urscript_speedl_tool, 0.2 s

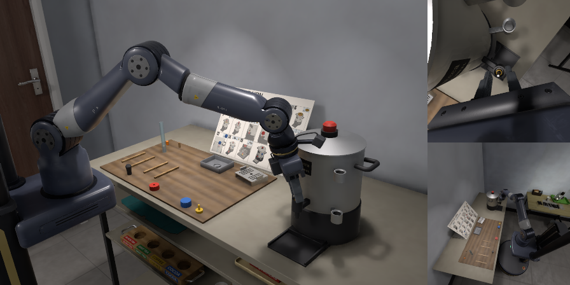R 184 508 868, 25 97 2, 7 0 -100, 31. Base. Camera 1460, -2 38 93, 100 6 0

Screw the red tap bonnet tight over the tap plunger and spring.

speedl(in_tool([-0.001, -0.024, -0.123, 0.04, -0.01, -0.13]), a=5)
rq_move(117)
set_base([0.000, 0.000, 0.00])
